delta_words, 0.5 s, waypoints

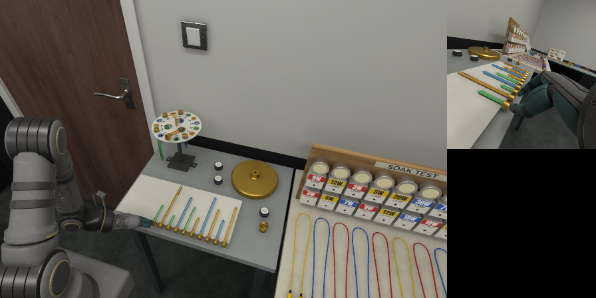R -241 799 486, 37 83 42, 92 -26 -29, 11, tips 13 23 104, 13 56 105, 5 36 62. Base. Camera 847, 1 69 72, 100 -1 0

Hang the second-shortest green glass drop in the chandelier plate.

R right 8 down 32 away 16 tipaway 9 ccw 3 tipright 2 close 1t500500500i500500500m500500500 B500500500
